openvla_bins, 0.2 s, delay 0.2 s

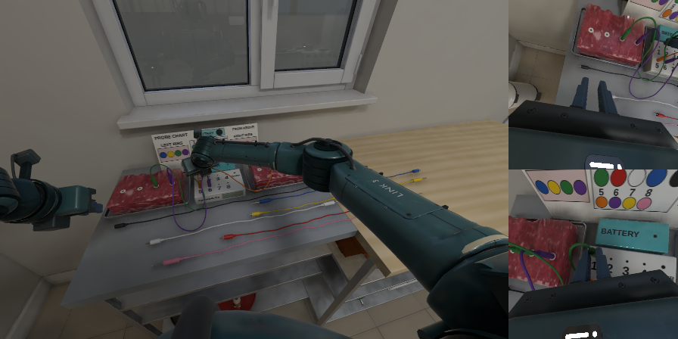R -204 3 680, -36 26 90, 83 -35 44, 11. L -382 93 434, -14 30 95, 97 -16 19, 19. Base. Head -14 39. Camera 514, 0 -78 -63

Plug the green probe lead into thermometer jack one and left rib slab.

128 131 130 128 128 128 0 128 128 128 128 128 128 44 128 128 128 128 128
